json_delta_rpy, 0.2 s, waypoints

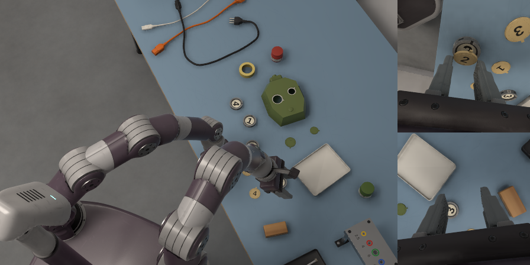R 423 -348 124, 14 -48 -87, -96 -27 -1, 52. L 418 -143 41, -17 -24 -96, 83 -56 -1, 35. Camera -132 -439 1692, 36 24 -90, 40 -91 -8

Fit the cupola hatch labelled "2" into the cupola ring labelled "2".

{"right": {"position": {"x": 0.0, "y": -0.1, "z": 0.0}}, "left": {"position": {"x": 1.6, "y": 0.5, "z": -5.8}, "rotation": {"roll": 0.0, "pitch": 0.0, "yaw": 0.4}, "grip": 0.33}}
